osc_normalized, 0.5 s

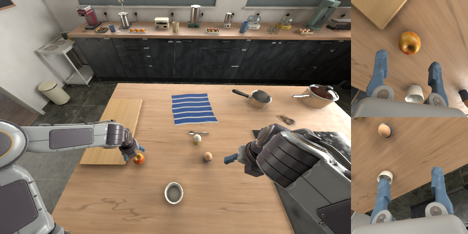R 402 -137 279, 0 0 -100, 0 -100 0, 72. L 340 287 114, -1 0 -100, 79 -61 -1, 72. Base. Camera 229 27 683, 55 22 -80, 36 -93 0

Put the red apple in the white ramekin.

[0.000, 0.000, 0.000, 0.000, 0.000, 0.000, -1.00, -0.015, 0.003, -0.242, 0.000, 0.000, 0.000, -1.00, 0.000, 0.000, 0.000]
